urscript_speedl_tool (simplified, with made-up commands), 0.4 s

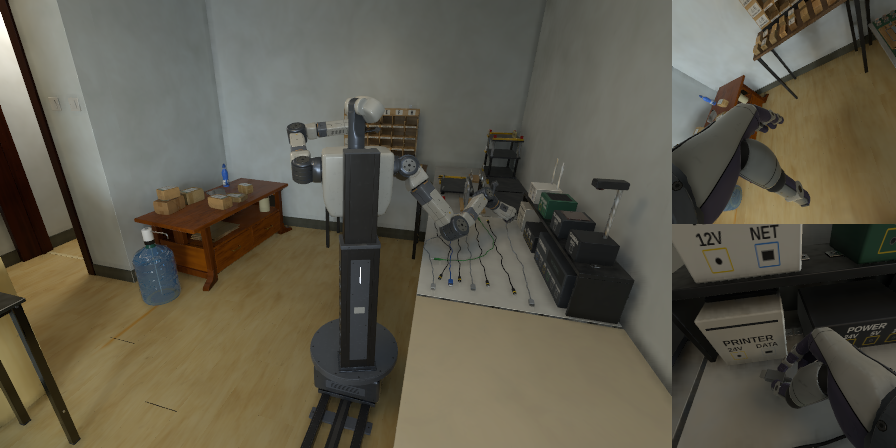R 895 660 1628, 41 77 49, 76 1 -65, 4, tips 15 33 124, 16 59 125, 6 45 62, -10 43 56, -22 42 51. L 126 397 1896, 0 100 0, 6 0 -100, 96, tips 15 12 123, 21 -106 124, 4 -106 125, -13 -107 122, -28 -104 102. Base. Camera 719, 0 39 92, 100 1 0

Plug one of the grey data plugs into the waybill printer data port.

right: speedl(in_tool([0.010, -0.006, -0.008, -0.44, 0.00, 0.52]), a=5)
right: rq_move(254)
right: set_thumb([0.000, 0.006, -0.003])
right: set_index([0.000, -0.006, -0.003])
right: set_middle([0.000, 0.000, 0.000])
right: set_ring([0.000, 0.000, 0.000])
right: set_little([0.000, 0.000, 0.000])
left: speedl(in_tool([0.000, 0.000, 0.000, 0.00, 0.00, 0.00]), a=5)
left: rq_move(0)
left: set_thumb([0.000, 0.000, 0.000])
left: set_index([0.000, 0.000, 0.000])
left: set_middle([0.000, 0.000, 0.000])
left: set_ring([0.000, 0.000, 0.000])
left: set_little([0.000, 0.000, 0.000])
set_base([0.000, 0.000, 0.000])
